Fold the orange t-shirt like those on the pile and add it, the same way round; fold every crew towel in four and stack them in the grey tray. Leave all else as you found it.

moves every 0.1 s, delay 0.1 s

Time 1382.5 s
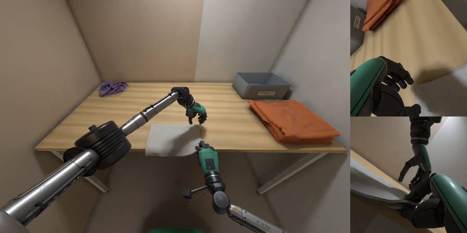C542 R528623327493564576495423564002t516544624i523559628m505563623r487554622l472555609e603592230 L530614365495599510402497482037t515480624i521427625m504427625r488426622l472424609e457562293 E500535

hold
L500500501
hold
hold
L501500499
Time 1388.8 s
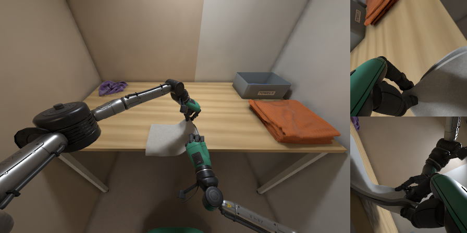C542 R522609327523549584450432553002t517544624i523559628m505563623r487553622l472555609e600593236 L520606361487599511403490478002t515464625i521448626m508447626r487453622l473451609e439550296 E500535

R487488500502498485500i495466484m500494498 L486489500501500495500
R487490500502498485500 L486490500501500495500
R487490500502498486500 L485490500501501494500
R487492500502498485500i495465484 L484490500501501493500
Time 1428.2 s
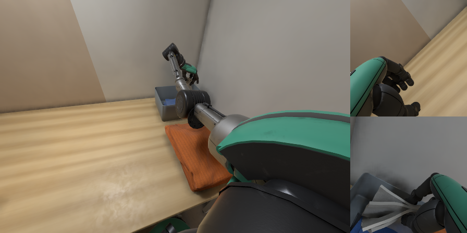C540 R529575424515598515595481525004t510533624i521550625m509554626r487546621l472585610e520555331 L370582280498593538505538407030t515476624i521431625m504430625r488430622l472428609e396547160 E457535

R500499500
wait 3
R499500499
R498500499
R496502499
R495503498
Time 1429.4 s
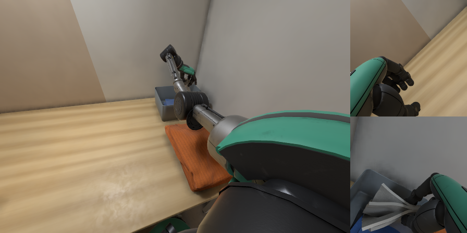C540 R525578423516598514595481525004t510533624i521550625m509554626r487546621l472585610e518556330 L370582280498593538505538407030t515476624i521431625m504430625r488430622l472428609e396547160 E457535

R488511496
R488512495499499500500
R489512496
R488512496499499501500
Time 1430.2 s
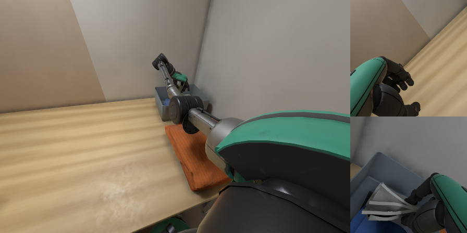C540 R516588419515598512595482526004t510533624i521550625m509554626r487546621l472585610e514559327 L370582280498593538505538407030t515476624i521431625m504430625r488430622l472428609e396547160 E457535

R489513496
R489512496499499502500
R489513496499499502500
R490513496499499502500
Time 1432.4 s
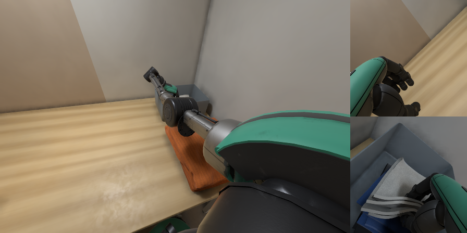C540 R503605414511599507594488531018t513530624i521562626m505565626r487562622l472578610e510559325 L370582280498593538505538407030t515476624i521431625m504430625r488430622l472428609e396547160 E457535

R498497499t500496500i500506499m499503499
R497496499t500501500i501500500m500499500r500503501
R497495498t499504500i500501501m501500500r500499501l500498500
R496494498t500511499i500498500m500499500r500498500l500497500
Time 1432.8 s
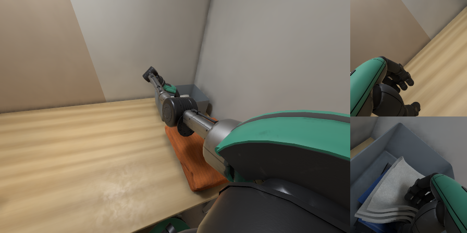C540 R502604414511599507594488531039t515520624i521574625m504574625r488573621l473575609e509559325 L370582280498593538505538408030t515476624i521431625m504430625r488430622l472428609e396547160 E457535

R496492498t501517497i500494499m500497499r500497500
R495489498t500498500i500498500m500499500r500501500l500501500
R494487498r500502500
R493484498
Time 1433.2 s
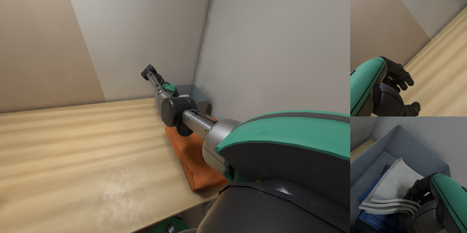C540 R500601413510599507594488531024t516532623i521570625m504571624r488570622l473573609e508558324 L370582280498593538505538407030t515476624i521431625m504430625r488430622l472428609e396547160 E457535

R493482498l500501500
R495480498
R497476498
R500473499
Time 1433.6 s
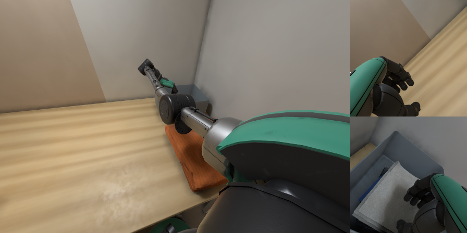C540 R497594412511599507594488531035t515522624i521572625m504572625r488573622l473574609e507556324 L370582280498593538505538408030t515476624i521431625m504430625r488430622l472428609e396547160 E457535

R502470500
R504468502
R507469503
R509473503
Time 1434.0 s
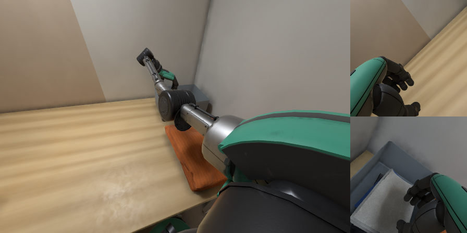C540 R497582412510599507594488531035t515522624i521572625m504572625r488573622l473575609e506552325 L370582280498593538505538408030t515476624i521431625m504430625r488430622l472428609e396547160 E457535

R510477502
R509480502
R506488502
hold
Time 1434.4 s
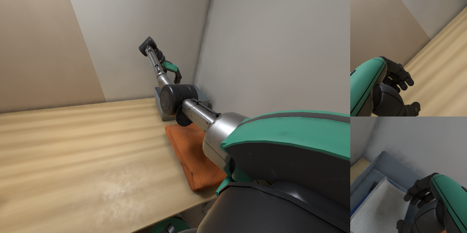C540 R501572413510599507594488531035t515522624i521572625m504572625r488573622l473575609e508548327 L370582280498593538504538408030t515476624i521431625m504430625r488430622l472428609e396547160 E457535

hold
hold
R500499499500499500500 Lt500503500i500497500m500497500r500497500l500497500
R499499498500498500500
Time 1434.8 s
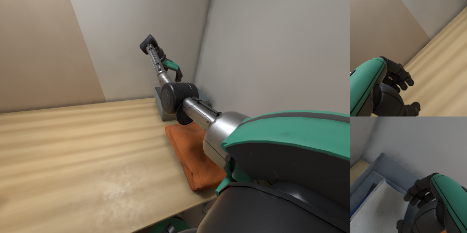C540 R502571414510599507594488531035t515522624i521572625m504572625r488573622l473575609e508548327 L370582280498593538505538407030t515476624i521430625m504430625r488430622l472428609e396547160 E457535

R497498497500497500500 L500499500
R495497496500497500500 L499499501500499500500
R494495495501495500500
R493494494501494500500 L499499501500499500500
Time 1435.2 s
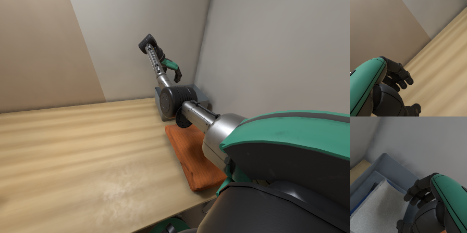C540 R500570412510599508593488535035t515522624i521572625m504572625r488573622l473575609e507550326 L370582280498593538505538408036t515479624i521428625m504427625r488427622l472426609e395547160 E457535

R491494492501492500500 L499499501500498500500
R489493490501491500500 L499498502500498500500
R487492488501489500500 L499498502500498500500
R486491488501488500500 L498498502500498500500
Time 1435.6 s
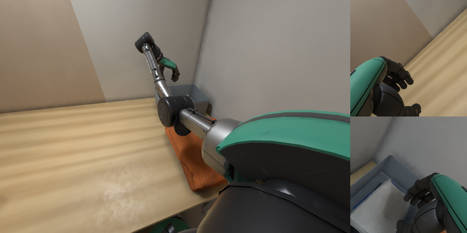C540 R496568409509599511588487546035t515522624i521572625m504572625r488573622l473575609e506557323 L369581281497593538507538408036t515479624i521428625m504427625r488427622l472425609e395547160 E457535

R485491486501487500500 L498499502500497500500
R484491485501486500500 L498498503500497500500
R483493483501484500500e494518486 L498498503500497500500
R482494482501482499500 L498497503500497500500
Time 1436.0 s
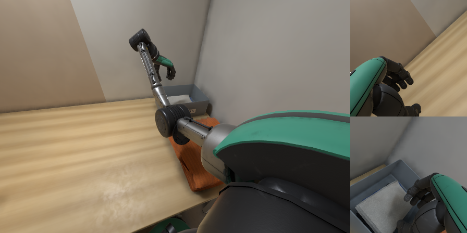C540 R489564403507599514578486562035t515522624i521572625m504572625r488573622l473575609e504564319 L368581282496593537511538408036t515479624i521428625m504427625r488427622l472425609e395547161 E457535

R482495480502482499500 L497497504500497500500
R482496479503482498500 L497497504500497500500
R482497479502482498500 L497497504499497500500
R483497479502482498500 L497497503499496500500
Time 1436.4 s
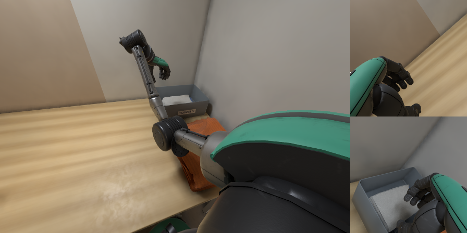C540 R482562395505598518559482579035t515522624i521572625m504572625r488573622l473575609e503572313 L367580284494593537515537408036t515479624i521428625m504427625r488427622l472425609e394547163 E457535

R484496478502482499500 L497497503500496500500
R484497478503481498500 L498498503500497500500
R484497478503481498500 L498498504500497500500
R484498478502482498500 L498497504500496500500
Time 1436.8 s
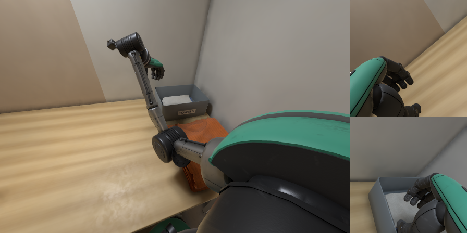C540 R475561386502597523535478591035t515522624i521572625m504572625r488573622l473575609e504579308 L366579285493593536519536409036t515479624i521428625m504427625r488427622l472425609e394547164 E457535

R484498479502482499500 L497497504500496500500
R484499479502482499500 L497497503500497500500
R483499480502481498500 L497498503500497500500
R483499481502481498500e509509498 L498497504500496500500
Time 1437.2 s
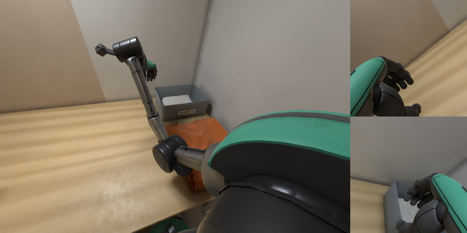C540 R469561379498597526513475596035t515522624i521572625m504572625r488573622l473575609e505585303 L365579286491593535524536410036t515479624i521428625m504427625r488427622l472425609e393547166 E457535

R482499482503482500500e515509503 L498498504500496500500
R483500483503482502500e518509505 L498498504500497500500
R483500484503482502500e518508505 L497497504500497501500
R482500484503482502500e519506506 L497497504500497500500
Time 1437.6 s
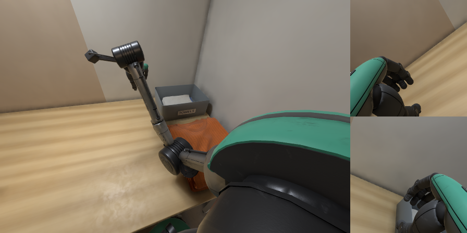C540 R460560370491595529485470594035t515522624i521572625m504572625r488573622l473575609e510588303 L363578288490593535529536411036t515479624i521428625m504427625r488427622l472425609e393548167 E457535

R482500484503482503500e519505506 L497497504500496500500
R482501483503481503500e519505506 L497497503499496500500
R482502484503481503500e520504507 L498498503499497500500
R481501484503482503500e520502508 L497497504500497500500
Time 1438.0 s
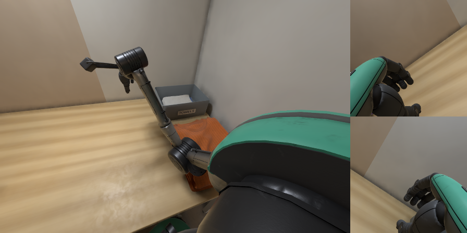C540 R452561363480593530462465585035t515522624i521572625m504572625r488573622l473575609e517591305 L362577290488594533533535413036t515479624i521428625m504427625r488427622l472425609e392548169 E457535

R482501485502482503500e519501508 L497497504500497500500
R482502485502482503500e514502503 L497498503500496500500
R481502486503481503500e509504499 L498498503500496500500
R481502486503481504500 L497498504500496500500
